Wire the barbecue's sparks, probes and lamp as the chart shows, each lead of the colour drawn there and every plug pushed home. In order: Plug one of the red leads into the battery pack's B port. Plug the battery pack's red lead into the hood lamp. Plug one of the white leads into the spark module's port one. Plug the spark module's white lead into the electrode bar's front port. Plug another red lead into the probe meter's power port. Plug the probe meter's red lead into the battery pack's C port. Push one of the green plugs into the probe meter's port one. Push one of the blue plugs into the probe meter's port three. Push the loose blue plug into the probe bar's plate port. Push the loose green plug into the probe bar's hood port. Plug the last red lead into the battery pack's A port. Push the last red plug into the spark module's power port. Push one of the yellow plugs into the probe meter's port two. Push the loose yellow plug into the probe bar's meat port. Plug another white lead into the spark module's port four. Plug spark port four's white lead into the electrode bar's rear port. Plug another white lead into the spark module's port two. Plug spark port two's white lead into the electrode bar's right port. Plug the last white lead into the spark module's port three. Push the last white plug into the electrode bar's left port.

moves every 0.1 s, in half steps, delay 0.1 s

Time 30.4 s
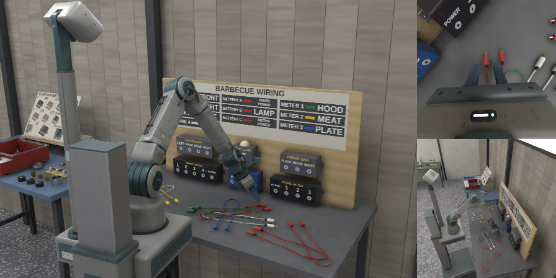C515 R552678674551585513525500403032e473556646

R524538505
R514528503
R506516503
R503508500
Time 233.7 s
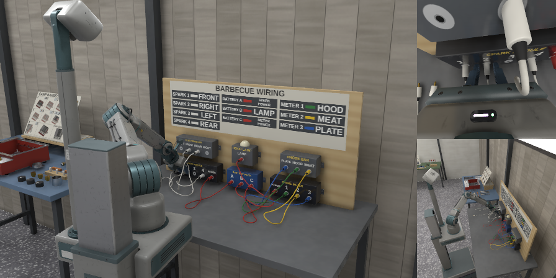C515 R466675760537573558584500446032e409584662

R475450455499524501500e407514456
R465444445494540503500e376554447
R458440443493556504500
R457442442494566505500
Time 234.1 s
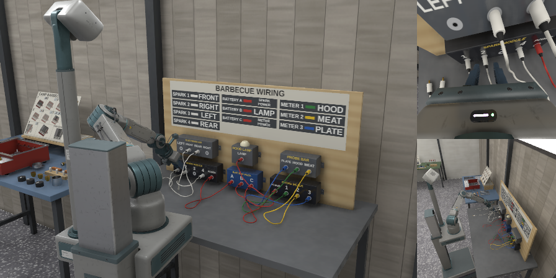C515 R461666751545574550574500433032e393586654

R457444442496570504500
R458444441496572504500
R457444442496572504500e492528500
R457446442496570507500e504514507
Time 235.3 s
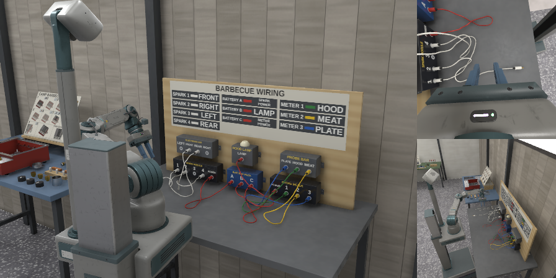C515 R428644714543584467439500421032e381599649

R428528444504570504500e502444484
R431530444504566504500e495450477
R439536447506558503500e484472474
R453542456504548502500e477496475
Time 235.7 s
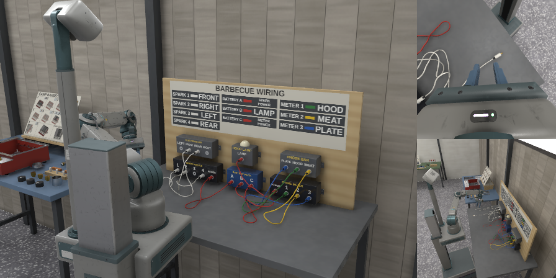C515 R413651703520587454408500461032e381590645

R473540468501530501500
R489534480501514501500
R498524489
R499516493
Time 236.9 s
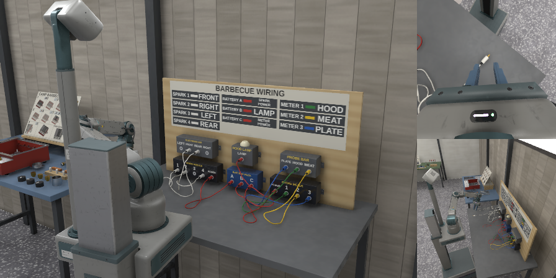C515 R407662695512588454403499475032e376591641

R504500499501424501500
R506500500503420500500
R506502500501418499500e465490445
R506502500501418499500
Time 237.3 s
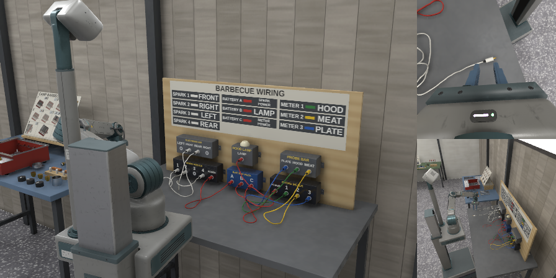C515 R408662695534588467431500428032e370589633

R506502500500418500500
R506500500500418500500
R506500500500418500500e484462436
R506500500501420501500
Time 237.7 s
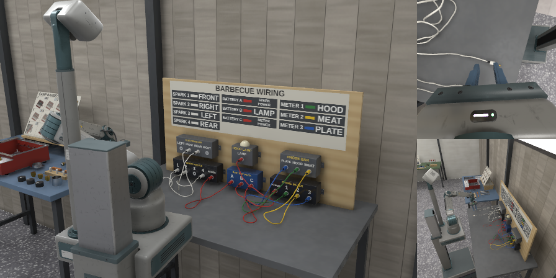C515 R409663695547588492485499401032e364584620

R506500500501420501500
R506500500501418499500
R503500500501418499500
R503500500501418501500
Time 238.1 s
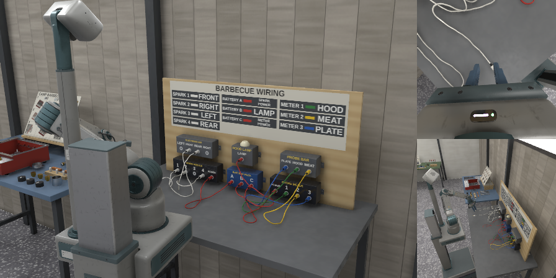C515 R410663695543588520543500410032e365572609

R504500502501418501500
R504500502500418500500
R501498501500420500500
R501496501501428501500
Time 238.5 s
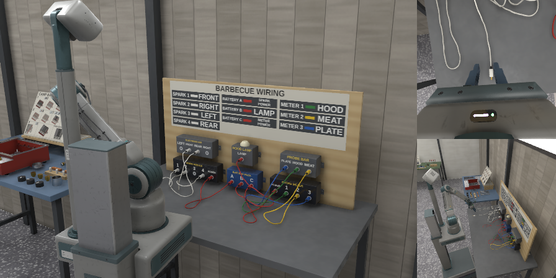C515 R411663696524588541587499450032e381552610

R501496501501438501500
R500498500500444500500
R500498500499448501500
R501498501500450503500
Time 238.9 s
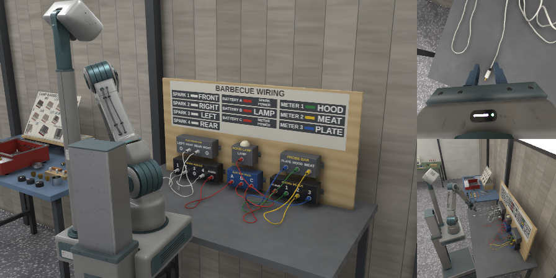C515 R411664696504588547600499494032e407539619

R501498501500450503500
R500498500500450503500
R500498500500450500500
R503500500500450500500
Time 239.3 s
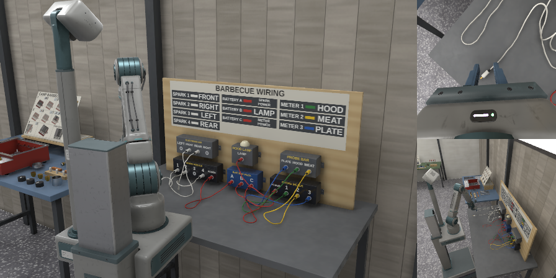C515 R412663696486588545595500530032e430535627

R500502500499450501500
R503500500499446501500
R504500502500442503500
R504500502500436503500e638550527
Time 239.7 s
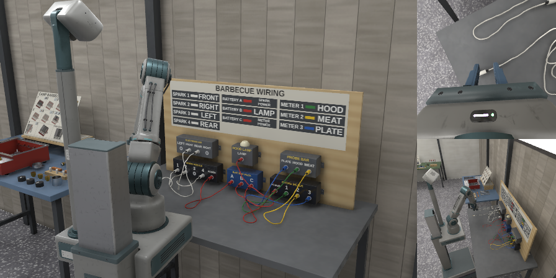C515 R412663696471588537577499564032e452538632

R504500502499426501500
R500500500499420501500
R506500503501418501500
R506500500501418501500
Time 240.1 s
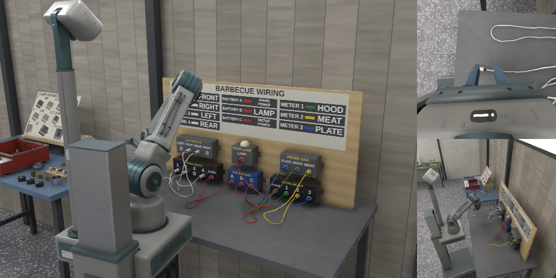C515 R413664696456588515532500595032e480550637

R506500500501418501500
R503500500500418500500
R503502500500418500500
R501504499500418500500
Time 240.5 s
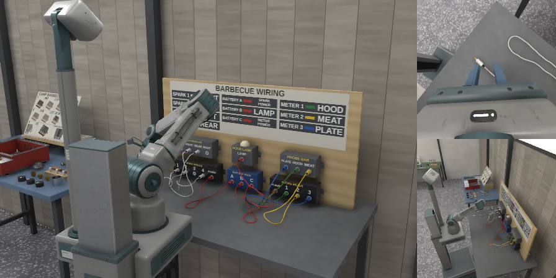C515 R414664696455588487472500596032e494569645

R504506499500420500500
R502518496500430500500
R497532491501442499500
R495536489501462499500
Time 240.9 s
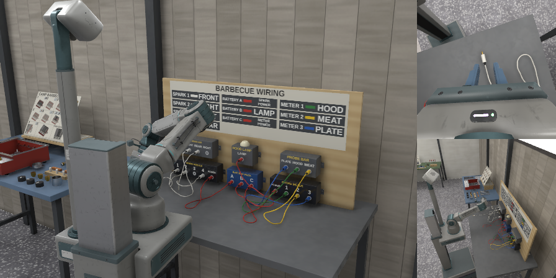C515 R415667695468588465426500568032e491581655

R493530490500484500500
R497520494500496500500
R499512496
hold
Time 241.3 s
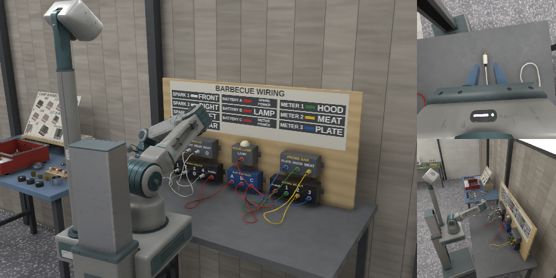C515 R414672694473588461418500558032e487586659

hold
R500500500
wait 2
R497518494
R495536486500502500500
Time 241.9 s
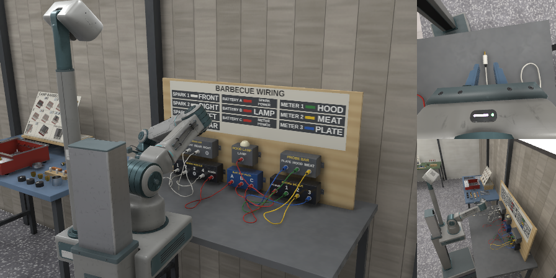C515 R414673693473588462418500558032e487586659

R492550480
R492554480500502500500
R492544486
R495532491
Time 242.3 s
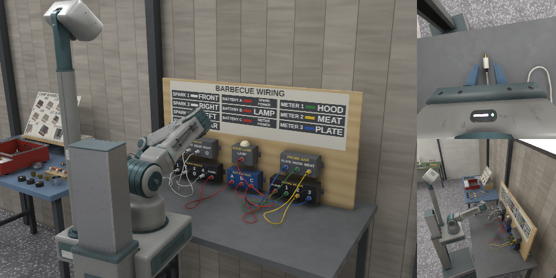C515 R412682690473588462419500559032e487590660

R497518494
R499510496
hold
hold
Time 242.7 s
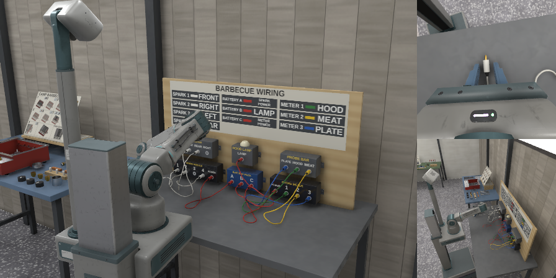C515 R411687688473588462419500559032e487592661

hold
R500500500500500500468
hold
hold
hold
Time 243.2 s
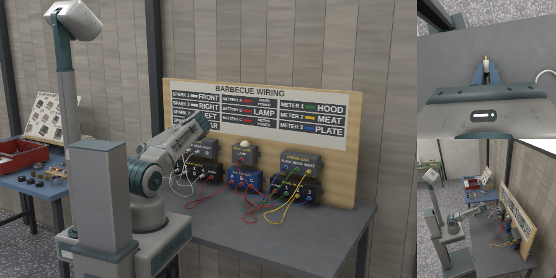C515 R411687688473588462419500559013e487592661

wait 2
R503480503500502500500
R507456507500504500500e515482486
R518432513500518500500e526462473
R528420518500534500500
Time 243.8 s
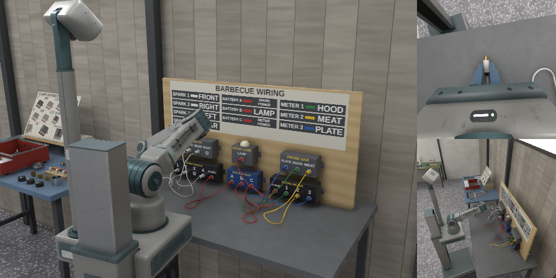C515 R412683689472588463420500560013e488590660

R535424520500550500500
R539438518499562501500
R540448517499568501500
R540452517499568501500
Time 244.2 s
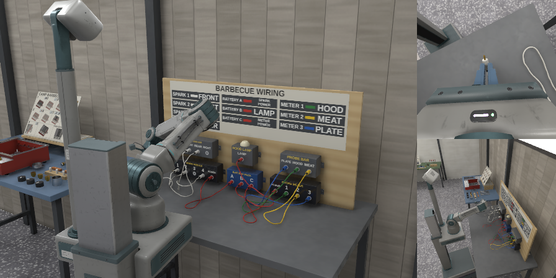C515 R419668693461588475445500584000e496578649

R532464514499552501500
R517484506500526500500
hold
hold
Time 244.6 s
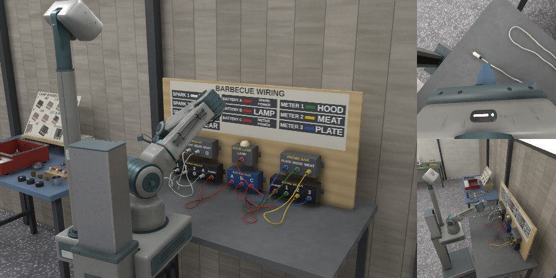C515 R425660696454588491479500598000e500568639

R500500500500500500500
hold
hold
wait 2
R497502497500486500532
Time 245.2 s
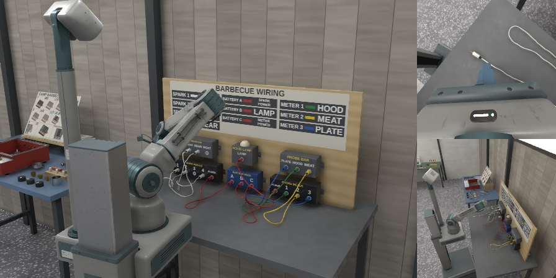C515 R425660696454588491480500598000e500568639

R492504494500468500500
R486508491500450500500
R486512488500440500500
R485514487500434500500
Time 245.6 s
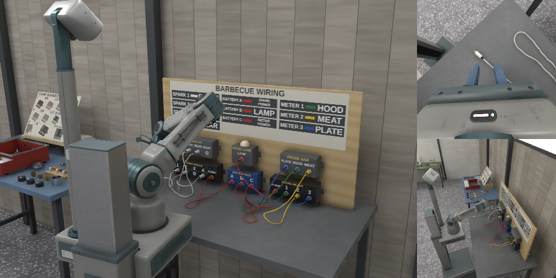C515 R424661695457588481460500591032e499572643

R482514487501432499500
R482522484501436499500
R484530482500442500500
R488536484500460500500
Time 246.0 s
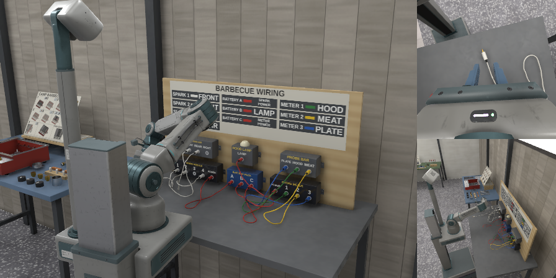C515 R420665692471588463421500562032e493580653

R491534487500478500500
R493526490
R496518493
R499512496
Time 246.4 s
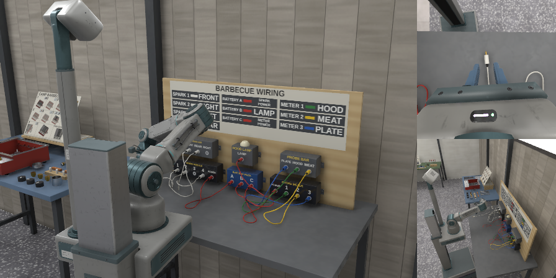C515 R418672689479588458411500545032e489585657

R500506497
R500502500
hold
hold
hold
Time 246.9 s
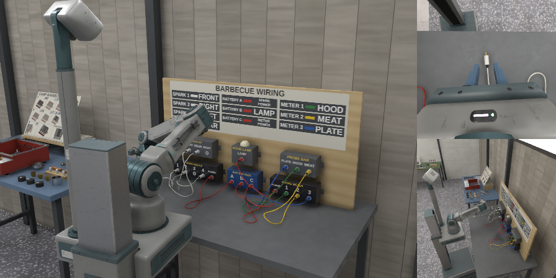C515 R417673688479588458411500545032e489586658

R497516494499498501500
R495534489494496503500
R491546484493498504500e500540514
R491548484494498503500e501542513
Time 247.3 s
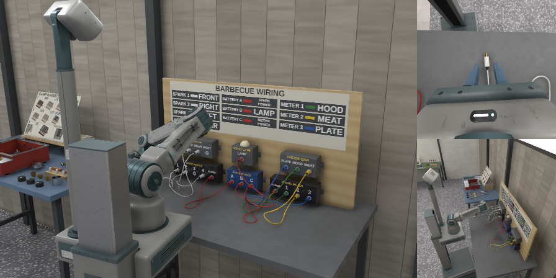C515 R417678687479587455410500543032e489589659

R492540486
R493528490
R496516493
R499510496
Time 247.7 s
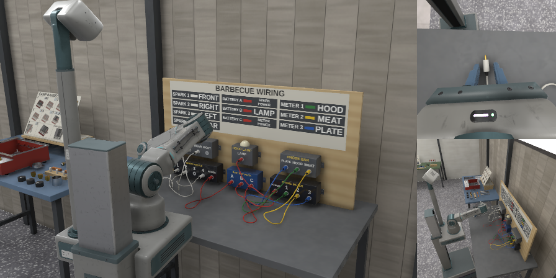C515 R415686684478586453410500543032e489595661

hold
hold
hold
R501500501500500500468
hold
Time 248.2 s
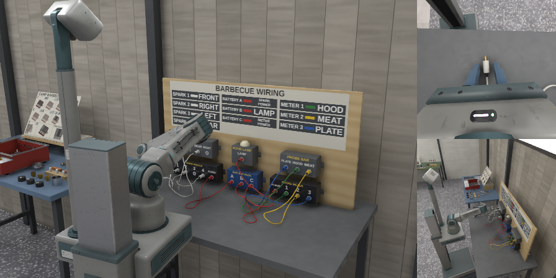C515 R415687684478586454410500543032e489596661

hold
hold
hold
hold
R503480503
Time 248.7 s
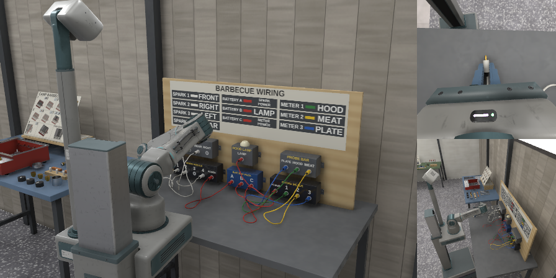C515 R415687684478586454410500543012e489596661

R507458507500504500500
R514432515500518500500
R523420519500534500500
R530428521500550500500
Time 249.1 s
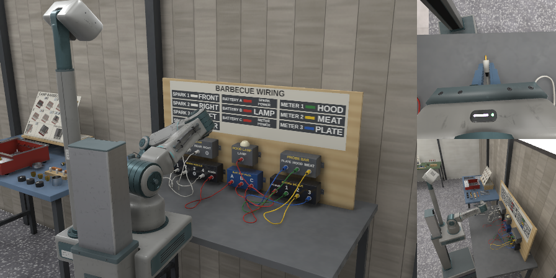C515 R417676686474586456414500551012e490590659

R535442520500560500500
R535452520500566500500
R535454519500568500500
R538458520500568500500e536452436
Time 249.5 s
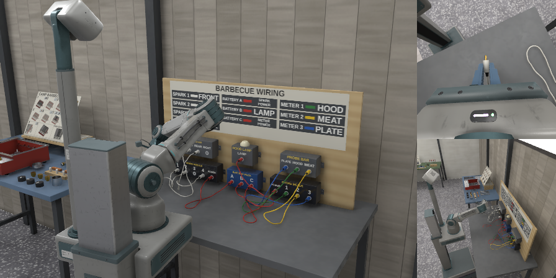C515 R424664691458586472445500583012e500578647

R539462521500566500500
R542468521500566500500
R543472523499568499500
R546478526499568499500
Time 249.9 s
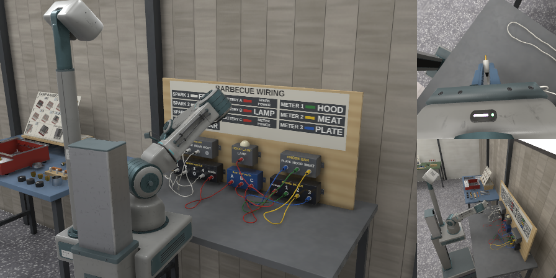C515 R433656695450587496491500600012e505567633

R547484527500566500500
R550492527500566500500
R553496527499566499500
R554498529499566499500
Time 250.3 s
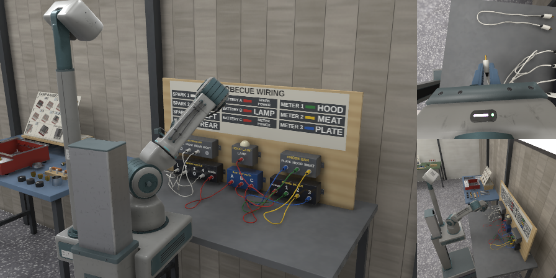C515 R443653701455587520540500592012e503556623

R554500529499568499500
R554500529499568499500
R553498530499568499500
R553496530499566499500
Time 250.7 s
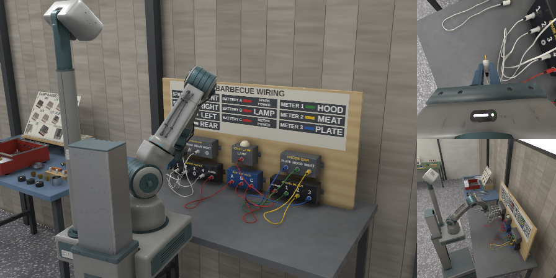C515 R455653707470587538579500561012e493545620

R554496529499566499500
R556494527499568499500
R553490527499568499500
R553486527499568499500
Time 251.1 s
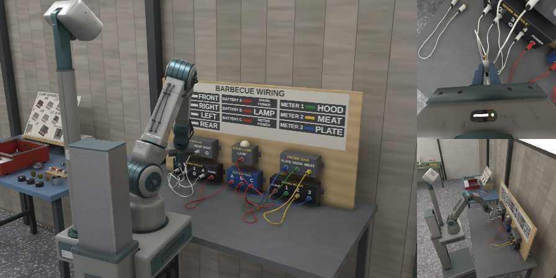C515 R467652713492588548599500516012e476538623

R553482527496568498500
R554482529496568498500
R555482536497564500500
R556488548499552499500
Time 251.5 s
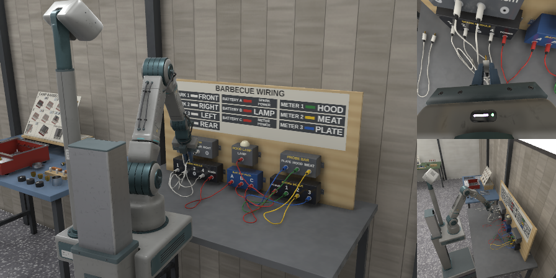C515 R478647719515588545594501467012e455536629

R556496560499536499500
R544504555499518499500
R531506542500506500500
R519504526
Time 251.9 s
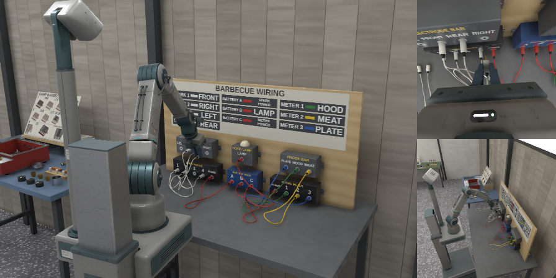C515 R488647731525588539584500446012e449542639

R511502514
R505502509
R504500507
hold
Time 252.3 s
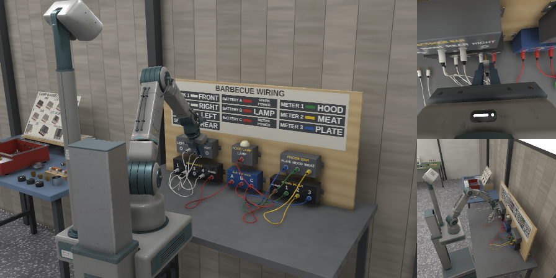C515 R490647734525588540584500446012e451545642

hold
hold
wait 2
R504500504
R507498510
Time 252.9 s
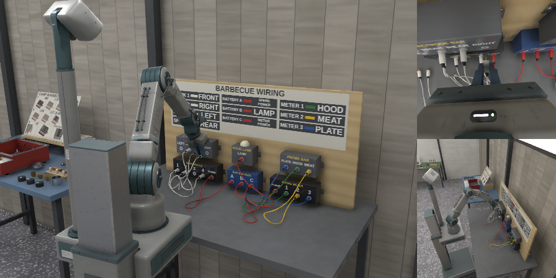C515 R491647734525588540584500446012e451545643

R511498514
R511500514
R509502516
R509500519
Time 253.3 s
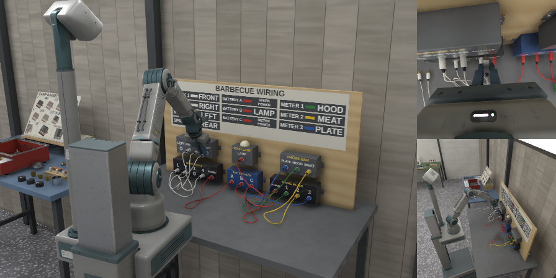C515 R493647737525588539584500446012e452547644

R511498517
R514500520500500500500
R516500523
R518500527
